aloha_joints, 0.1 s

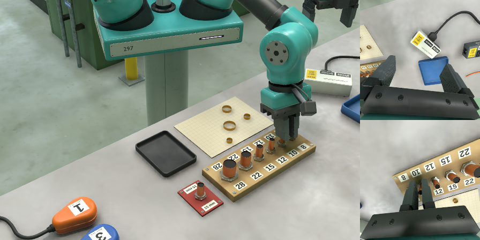R joints -25 68 56 -28 53 -151, 815 70 64, 25 4 -97, 17 -99 0, 11. L joints -9 26 103 -24 57 23, 598 259 192, 0 0 -100, 0 100 0, 94. Camera 1524 -360 729, -76 21 -62, 26 97 0
[-0.163, 0.456, 1.789, -0.415, 0.996, 0.408, 1.00, -0.443, 1.191, 0.973, -0.484, 0.925, -2.631, 0.12]

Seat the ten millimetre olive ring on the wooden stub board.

[-0.163, 0.456, 1.790, -0.415, 0.996, 0.408, 1.00, -0.442, 1.192, 0.978, -0.483, 0.920, -2.631, 0.00]
